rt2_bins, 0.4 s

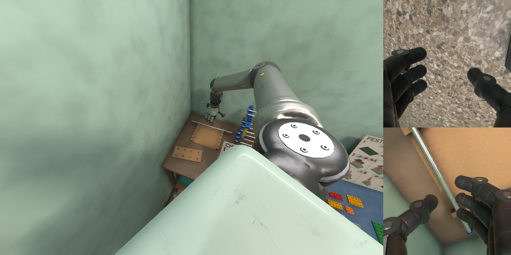R 489 -589 895, 1 -1 -100, -10 99 -1, 21, tips 0 -20 145, 23 18 147, 0 18 147, -23 18 146. L -193 315 524, -32 25 -91, 50 -77 -39, 50, tips 0 34 145, 23 -33 147, 0 -33 147, -23 -33 147. Base. Head -41 52. Camera 108 -52 1615, 47 -41 -78, -66 -75 0

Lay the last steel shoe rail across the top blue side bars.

0 132 123 92 132 128 194 214 128 128 128 128 128 128 128 128 128 128 128 128 128 128 128 128 128 128 154 128 128 128 128 128 128 128 128 128 128 128 128 128 128 128 128 128
